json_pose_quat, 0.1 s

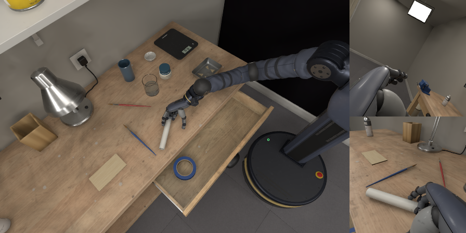R 498 -570 180, 48 27 -84, 54 -84 3, 53, tips 15 0 125, 15 94 126, 6 44 74, -10 40 66, -21 39 59. L 572 91 473, 42 -88 -24, -89 -35 -29, 96, tips 15 12 123, 21 -106 124, 4 -106 125, -13 -107 122, -28 -104 102. Camera 759 -241 1029, -31 -37 -88, -68 73 -7
{"right": {"position": [0.498, -0.570, 0.180], "rotation": [0.064, -0.919, -0.272, -0.278], "gripper": 0.053, "thumb": [0.015, 0.000, 0.125], "index": [0.015, 0.094, 0.126], "middle": [0.006, 0.044, 0.074], "ring": [-0.010, 0.040, 0.066], "little": [-0.021, 0.039, 0.059]}, "left": {"position": [0.572, 0.091, 0.473], "rotation": [0.247, 0.594, -0.515, 0.567], "gripper": 0.096, "thumb": [0.015, 0.012, 0.123], "index": [0.021, -0.106, 0.124], "middle": [0.004, -0.106, 0.125], "ring": [-0.013, -0.107, 0.122], "little": [-0.028, -0.104, 0.102]}}

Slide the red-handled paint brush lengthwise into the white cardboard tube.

{"right": {"position": [0.495, -0.564, 0.181], "rotation": [0.074, -0.920, -0.269, -0.276], "gripper": 0.048, "thumb": [0.015, 0.006, 0.125], "index": [0.015, 0.088, 0.126], "middle": [0.006, 0.044, 0.073], "ring": [-0.010, 0.040, 0.064]}}
